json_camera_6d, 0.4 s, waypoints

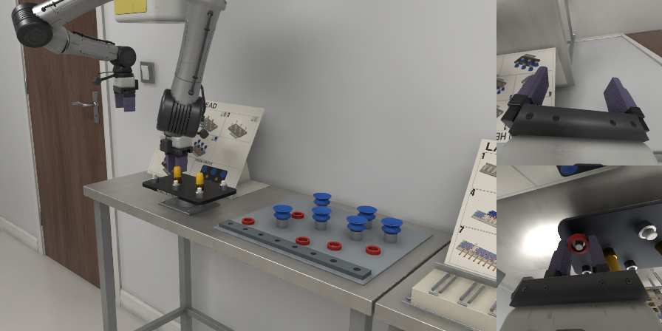R -221 6 1517, -1 97 26, 74 18 -65, 32. L -439 -212 1751, -1 97 26, -50 -23 83, 94. Base. Camera 489, 1 -97 -26
{"right": {"position": [-0.221, 0.006, 1.517], "rotation": [0.674, -0.187, 0.714, 0.738, 0.179, -0.650], "gripper": 0.032}, "left": {"position": [-0.439, -0.212, 1.751], "rotation": [-0.864, 0.123, -0.489, -0.504, -0.231, 0.832], "gripper": 0.094}, "base": [0.000, 0.000, 0.000]}

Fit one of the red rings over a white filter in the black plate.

{"right": {"position": [-0.220, 0.007, 1.517], "rotation": [0.674, -0.186, 0.714, 0.738, 0.179, -0.650], "gripper": 0.026}, "left": {"position": [-0.439, -0.212, 1.750], "rotation": [-0.864, 0.123, -0.489, -0.504, -0.231, 0.832], "gripper": 0.094}, "base": [0.000, 0.000, 0.000]}
